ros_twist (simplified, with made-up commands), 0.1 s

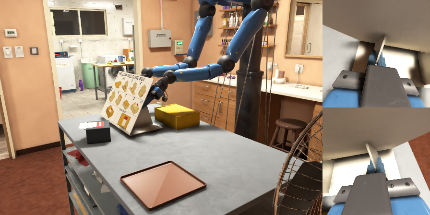R 709 -259 973, 82 1 -58, 1 -100 0, 7. L 705 -7 974, 81 1 -58, 1 -100 0, 7. Base. Camera 1301 1164 1316, -50 -82 -26, -85 53 -3

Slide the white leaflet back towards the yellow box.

right_twist: {linear: {x: -0.033, y: 0.110, z: -0.004}, angular: {x: 0.00, y: 0.00, z: 0.00}}
right_gripper: {position: 0.001}
left_twist: {linear: {x: -0.033, y: 0.110, z: 0.002}, angular: {x: 0.00, y: 0.00, z: 0.00}}
left_gripper: {position: 0.000}
cmd_vel: {linear: {x: 0.000, y: 0.000}, angular: {z: 0.00}}
